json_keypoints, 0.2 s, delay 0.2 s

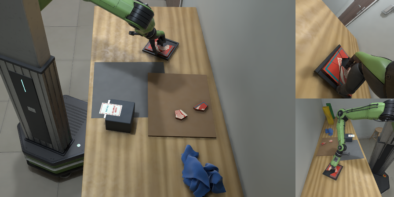R 329 -509 26, -4 -34 -94, 100 -6 -2, 38, tips 16 10 124, 15 81 125, 6 44 68, -10 41 60. Base. Camera -972 -904 1231, 61 20 -77, 38 -92 6
{"arm": {"points": [333.2, -467.8, 138.4, 299.9, -507.2, 26.3, 357.6, -510.8, 25.2], "thumb": [15.6, 9.7, 124.0], "index": [14.8, 81.3, 125.2], "middle": [6.4, 43.7, 68.3], "ring": [-10.0, 41.1, 60.3]}, "base": [0.0, 0.0, 0.000]}

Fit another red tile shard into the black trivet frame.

{"arm": {"points": [332.7, -467.8, 138.8, 297.7, -507.1, 26.6, 359.4, -510.9, 25.7], "thumb": [15.6, 7.8, 124.0], "index": [14.8, 84.5, 125.2], "middle": [6.4, 43.7, 72.3], "ring": [-10.0, 40.1, 64.3]}}
